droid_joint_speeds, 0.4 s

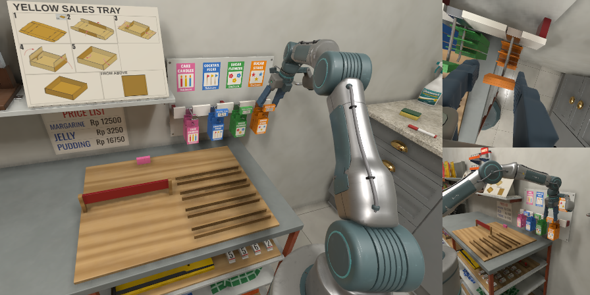R joints 29 49 53 7 63 158, 720 -353 1050, 28 -3 -96, -16 -99 -1, 66. Torso joints 168. Base. Camera -42 404 1507, 69 -45 -57, -50 -86 7

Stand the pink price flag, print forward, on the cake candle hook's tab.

[0.05, -0.28, 0.30, 0.32, 0.13, -1.25, 0.22, 0.000, 0.000, 0.000, 0.000]
